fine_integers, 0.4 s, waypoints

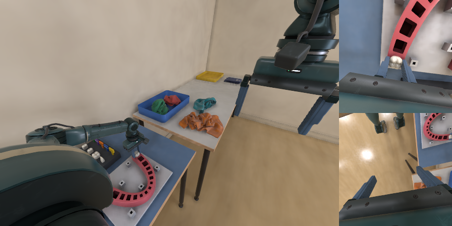R 417 6 493, 0 0 -100, 0 100 0, 110. L 398 498 64, 0 0 -100, -100 6 0, 33. Base. Camera 103 52 646, 70 49 -52, 58 -82 0
41653,569,49333,6,31415,8,11000,39765,49821,6446,21557,-22819,-34,3252,0,0,0

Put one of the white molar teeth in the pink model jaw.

41664,580,49331,5,31417,6,11000,39759,49831,6826,21552,-22825,-20,4312,11,-8,1
